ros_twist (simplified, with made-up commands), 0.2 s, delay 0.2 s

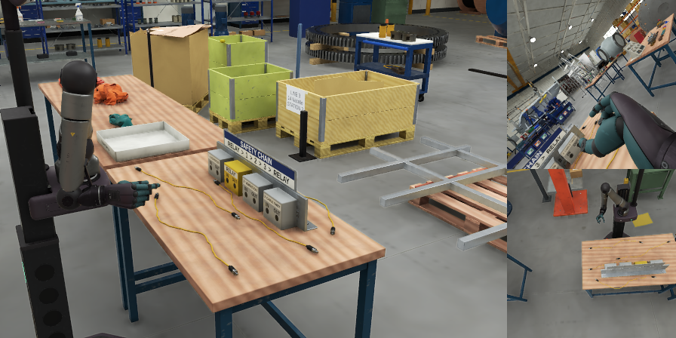R 226 -280 278, 95 29 -10, 31 -94 15, 29, tips 15 15 125, 15 75 125, 6 44 74, -10 40 66, -21 39 59. Base. Camera -187 -1751 915, 43 83 -37, 89 -46 0

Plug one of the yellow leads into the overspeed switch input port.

twist: {linear: {x: 0.134, y: 0.170, z: -0.086}, angular: {x: -0.23, y: 0.32, z: 0.57}}
gripper: {position: 0.031}
thumb: {thumb_x: 0.000, thumb_y: 0.000, thumb_z: 0.000}
index: {index_x: 0.000, index_y: 0.000, index_z: 0.000}
middle: {middle_x: 0.000, middle_y: 0.000, middle_z: 0.000}
ring: {ring_x: 0.000, ring_y: 0.000, ring_z: 0.000}
little: {little_x: 0.000, little_y: 0.000, little_z: 0.000}
cmd_vel: {linear: {x: 0.000, y: 0.000}, angular: {z: 0.00}}
